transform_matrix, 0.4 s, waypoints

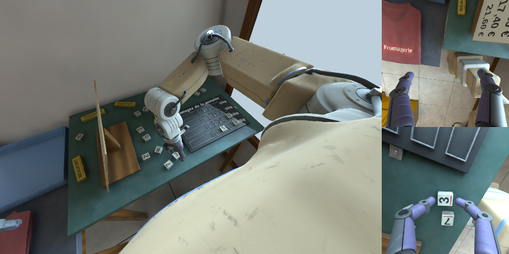R 304 -153 885, 0 -1 -100, -99 -11 1, 41, tips 0 -29 146, 0 29 147. L 287 293 1126, 0 0 -100, 0 -100 0, 126, tips 0 75 146, 0 -74 147. Base. Head -40 54. Camera 74 -46 1429, 45 -38 -81, -64 -77 0
right matrix: 0.108 -0.994 -0.005 0.304 -0.994 -0.108 -0.007 -0.153 0.006 0.005 -1.000 0.885; gripper: 0.041; thumb: 0.000 -0.029 0.146; index: 0.000 0.029 0.147
left matrix: 1.000 0.001 -0.001 0.287 0.001 -1.000 -0.002 0.293 -0.001 0.002 -1.000 1.126; gripper: 0.126; thumb: 0.000 0.075 0.146; index: 0.000 -0.074 0.147
base: 0.000 0.000 0.000
head: -0.700 0.936

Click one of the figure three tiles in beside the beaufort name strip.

right matrix: 0.108 -0.994 -0.003 0.304 -0.994 -0.108 -0.006 -0.153 0.005 0.004 -1.000 0.880; gripper: 0.025; thumb: 0.000 -0.020 0.146; index: 0.000 0.020 0.147
left matrix: 1.000 0.001 -0.002 0.286 0.001 -1.000 -0.002 0.293 -0.002 0.002 -1.000 1.126
